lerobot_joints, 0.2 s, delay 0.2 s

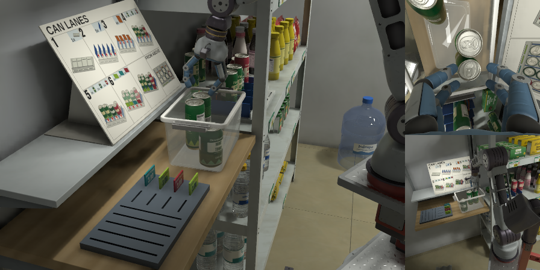R joints 60 16 100 1 50 -1, 595 -495 180, 14 -22 -97, 51 -82 26, 52, tips 18 -34 147, 18 34 147, -18 34 147, -18 -34 146. Torso joints 351. Base. Camera 1387 407 600, -59 -68 -44, -75 66 -1
{"j1.pos": 59.5, "j2.pos": 15.8, "j3.pos": 99.7, "j4.pos": 0.5, "j5.pos": 49.5, "j6.pos": -1.4, "grip.pos": 42, "thumb_x.pos": 18.3, "thumb_y.pos": -34.3, "thumb_z.pos": 146.7, "index_x.pos": 18.4, "index_y.pos": 34.1, "index_z.pos": 146.6, "middle_x.pos": -18.4, "middle_y.pos": 34.3, "middle_z.pos": 146.8, "ring_x.pos": -18.4, "ring_y.pos": -33.9, "ring_z.pos": 146.3, "t1.pos": 350.6, "forward.pos": 0.0, "left.pos": 0.0, "turn_left.pos": 0.0}

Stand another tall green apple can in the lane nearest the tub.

{"j1.pos": 59.5, "j2.pos": 16.3, "j3.pos": 101.1, "j4.pos": 0.4, "j5.pos": 47.4, "j6.pos": -1.3, "grip.pos": 42, "thumb_x.pos": 18.3, "thumb_y.pos": -34.4, "thumb_z.pos": 146.7, "index_x.pos": 18.4, "index_y.pos": 34.3, "index_z.pos": 146.6, "middle_x.pos": -18.4, "middle_y.pos": 34.4, "middle_z.pos": 146.1, "ring_x.pos": -18.4, "ring_y.pos": -34.1, "ring_z.pos": 146.4, "t1.pos": 350.6, "forward.pos": 0.0, "left.pos": 0.1, "turn_left.pos": 0.0}
